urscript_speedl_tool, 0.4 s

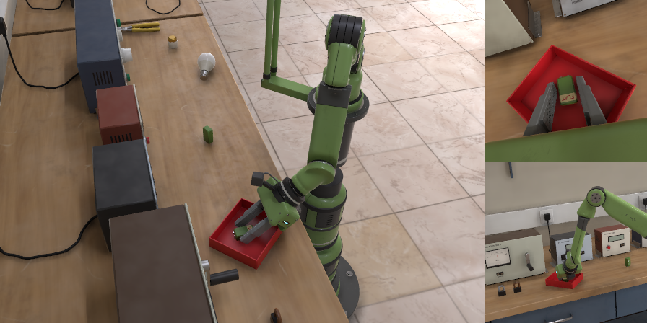R 2 850 687, -71 68 -19, -26 0 97, 36. Camera 1712, 1 68 74, 100 -1 0

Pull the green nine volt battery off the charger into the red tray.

speedl(in_tool([0.027, -0.001, -0.063, 0.00, 0.00, 0.00]), a=5)
rq_move(143)
